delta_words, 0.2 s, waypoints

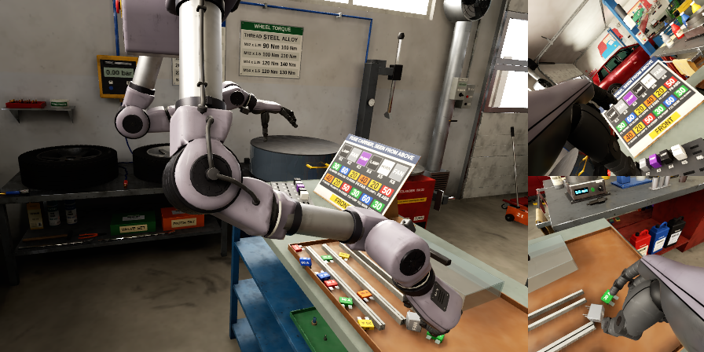R 333 424 553, 6 80 59, 89 22 -39, 21, tips 15 21 125, 23 72 126, 5 44 74, -11 40 66, -27 38 59. L 67 198 1194, 41 88 24, -86 46 -22, 96, tips 15 12 123, 26 -105 124, 5 -106 125, -16 -106 122, -40 -102 103. Base. Camera 508, 2 29 96, 100 -5 0

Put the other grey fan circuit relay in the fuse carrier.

R right 6 down 8 away 23 tipaway 10 cw 3 tipright 8 open 1i500500500m500500500r500500500l500500500 L right 0 B500500500
